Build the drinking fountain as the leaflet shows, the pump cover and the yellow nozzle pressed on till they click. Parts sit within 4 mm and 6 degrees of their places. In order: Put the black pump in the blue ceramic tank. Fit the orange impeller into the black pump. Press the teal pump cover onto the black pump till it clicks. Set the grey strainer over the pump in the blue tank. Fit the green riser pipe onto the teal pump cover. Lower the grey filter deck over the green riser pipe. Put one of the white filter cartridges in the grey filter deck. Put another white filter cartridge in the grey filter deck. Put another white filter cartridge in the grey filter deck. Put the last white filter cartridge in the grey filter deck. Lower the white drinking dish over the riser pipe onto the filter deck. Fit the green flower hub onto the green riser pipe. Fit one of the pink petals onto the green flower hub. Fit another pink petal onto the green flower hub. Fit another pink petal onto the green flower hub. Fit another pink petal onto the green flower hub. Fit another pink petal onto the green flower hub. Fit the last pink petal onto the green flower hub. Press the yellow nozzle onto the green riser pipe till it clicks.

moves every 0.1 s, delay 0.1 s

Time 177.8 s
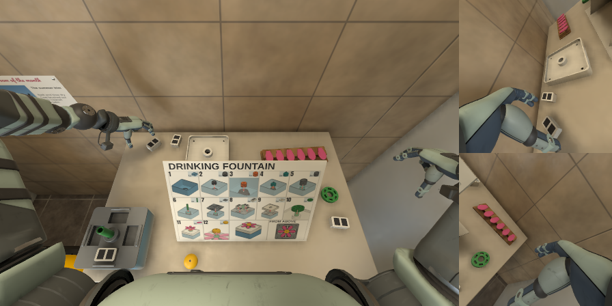C558 R613610302500600499502501600081t513489603i520589604m505590605r492534556e574515278 L423644357500600500428499430072t512503605i520419606m505418605r492466555e410545295 E500557

L497528524501493500500
L498521519501495500500
L499515513500496500500
L500507506
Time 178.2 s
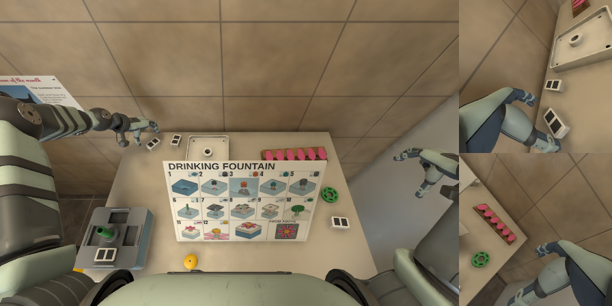C558 R613610302500600499502501600081t513489603i520589604m505590605r492534556e574515278 L422656369500600500436500423072t512503605i520419606m505418605r492466555e412560301 E500557

L500501501501499500500
hold
L500499498
hold
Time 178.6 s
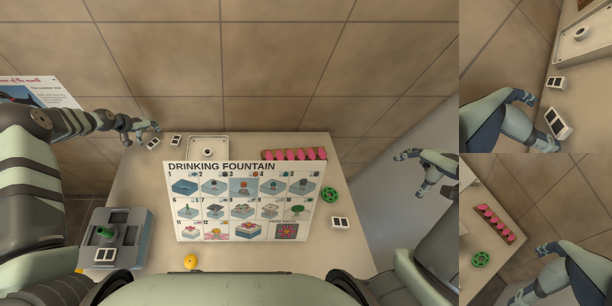C558 R613610302500600499502501600081t513489603i520589604m505590605r492534556e574515278 L422658371500600500438500421072t512503605i520419606m505418605r492466555e413563301 E500557

hold
L500510500499501501500
L500521500499502501500
L501525499
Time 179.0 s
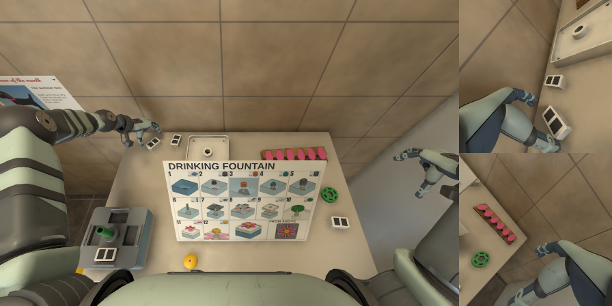C558 R613610302500600499502501600081t513489603i520589604m505590605r492534556e574515278 L422662371499600499437499422072t512503605i520419606m505418605r492466555e413565302 E500557

L500521500500501500500
L500512499
L500503498500500500500
hold
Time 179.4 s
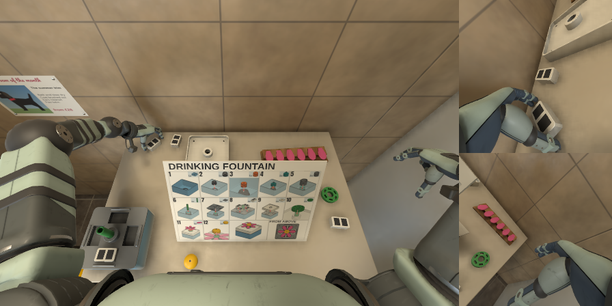C558 R613610302500600499502501600081t513489603i520589604m505590605r492534556e574515278 L422669371499600499436499423072t512503605i520419606m505418605r492466555e414574302 E500557

hold
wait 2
Lt500498500i500503500m500504500
Lt500494500i500506500m500507500
Lt500491500i500509500m500510500
